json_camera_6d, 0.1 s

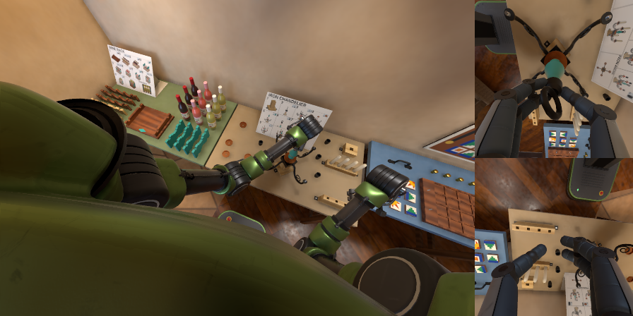R 509 172 676, -3 41 91, -98 -18 5, 22, tips 0 -20 146, 12 19 146, -12 19 146. L 321 -63 821, 8 48 87, 45 -80 40, 14, tips 0 17 144, 12 -18 147, -12 -10 145. Base. Camera 1828, 0 -42 -91
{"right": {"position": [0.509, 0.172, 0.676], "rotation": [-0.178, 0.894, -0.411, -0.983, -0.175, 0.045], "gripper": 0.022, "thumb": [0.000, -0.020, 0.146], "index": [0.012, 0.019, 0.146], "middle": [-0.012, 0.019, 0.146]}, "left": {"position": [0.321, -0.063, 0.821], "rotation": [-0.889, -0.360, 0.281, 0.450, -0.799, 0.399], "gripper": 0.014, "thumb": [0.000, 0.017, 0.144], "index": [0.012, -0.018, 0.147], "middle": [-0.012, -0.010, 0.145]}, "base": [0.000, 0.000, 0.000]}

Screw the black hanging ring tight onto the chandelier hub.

{"right": {"position": [0.509, 0.171, 0.676], "rotation": [-0.178, 0.894, -0.412, -0.983, -0.175, 0.046], "gripper": 0.022, "thumb": [0.000, -0.021, 0.145], "index": [0.012, 0.019, 0.146], "middle": [-0.012, 0.019, 0.146]}, "left": {"position": [0.319, -0.063, 0.822], "rotation": [-0.891, -0.358, 0.279, 0.447, -0.799, 0.402], "gripper": 0.017, "thumb": [0.000, 0.020, 0.144], "index": [0.012, -0.020, 0.147], "middle": [-0.012, -0.013, 0.145]}, "base": [0.000, 0.000, 0.000]}
